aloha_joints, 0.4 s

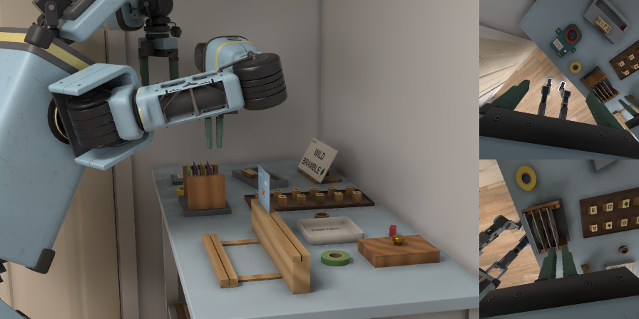R joints -42 130 87 119 105 -93 15, 435 -206 969, 0 1 -100, 82 -57 0, 12. L joints 151 19 -92 88 -62 98 -109, 481 54 1091, 0 0 -100, 0 -100 0, 110. Torso joints 349. Base. Camera -730 -1455 1317, 69 69 -22, 70 -71 -2
[2.631, 0.326, -1.604, 1.536, -1.083, 1.717, -1.903, 1.00, -0.725, 2.277, 1.520, 2.084, 1.832, -1.625, 0.263, 0.11, 0.349, 0.000, 0.000, 0.000]

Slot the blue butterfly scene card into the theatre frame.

[2.631, 0.325, -1.604, 1.536, -1.083, 1.717, -1.903, 1.00, -0.676, 1.991, 1.519, 2.176, 1.847, -1.704, 0.082, 0.20, 0.349, 0.000, 0.000, 0.000]
